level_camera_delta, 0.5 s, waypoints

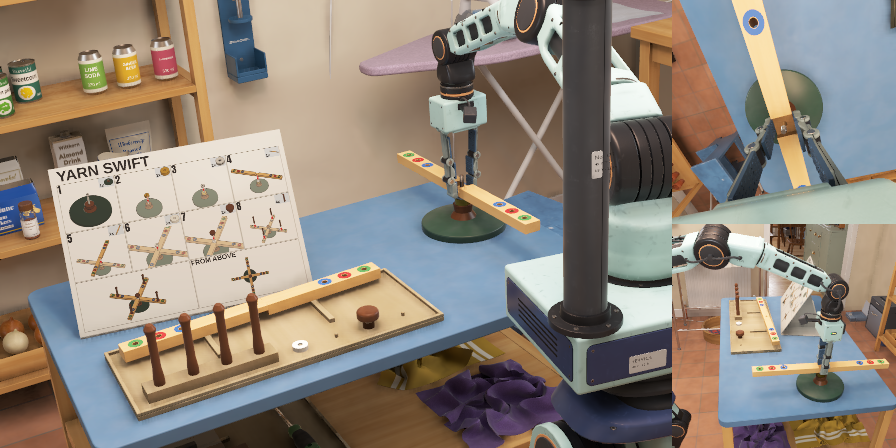R 178 767 1879, 0 100 -1, -90 0 -43, 32. Camera 1677, -4 40 91, 100 9 0

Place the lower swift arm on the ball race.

R500500500500500500512
